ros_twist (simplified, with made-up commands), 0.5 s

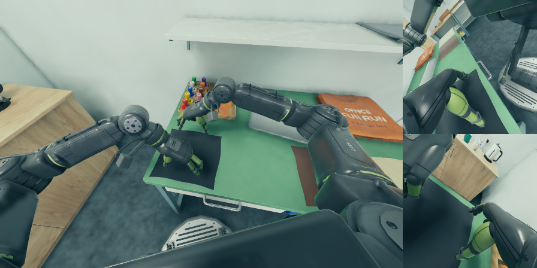R 483 -63 69, 0 1 -100, 41 91 1, 96, tips 15 -12 123, 24 106 124, 6 106 125, -10 40 66, -21 39 60. L 317 6 66, 0 0 -100, 40 92 0, 96, tips 15 12 123, 24 -106 124, 6 -106 125, -10 -40 66, -21 -39 60. Base. Head -12 50. Camera 98 -16 499, 63 -13 -77, -21 -98 0

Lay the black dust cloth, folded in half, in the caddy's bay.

right_twist: {linear: {x: 0.001, y: -0.003, z: -0.018}, angular: {x: 0.00, y: 0.00, z: 0.00}}
right_gripper: {position: 0.056}
right_thumb: {thumb_x: 0.000, thumb_y: 0.046, thumb_z: 0.004}
right_index: {index_x: 0.000, index_y: -0.051, index_z: 0.001}
right_middle: {middle_x: 0.000, middle_y: -0.048, middle_z: 0.000}
right_ring: {ring_x: 0.000, ring_y: 0.000, ring_z: 0.000}
right_little: {little_x: 0.000, little_y: 0.000, little_z: 0.000}
left_twist: {linear: {x: 0.000, y: 0.002, z: -0.015}, angular: {x: 0.00, y: 0.00, z: 0.00}}
left_gripper: {position: 0.065}
left_thumb: {thumb_x: 0.000, thumb_y: -0.031, thumb_z: 0.003}
left_index: {index_x: 0.000, index_y: 0.049, index_z: 0.002}
left_middle: {middle_x: 0.000, middle_y: 0.049, middle_z: 0.000}
left_ring: {ring_x: 0.000, ring_y: 0.000, ring_z: 0.000}
left_little: {little_x: 0.000, little_y: 0.000, little_z: 0.000}
cmd_vel: {linear: {x: 0.000, y: 0.000}, angular: {z: 0.000}}
head: {pan: 0.00, tilt: 0.00}
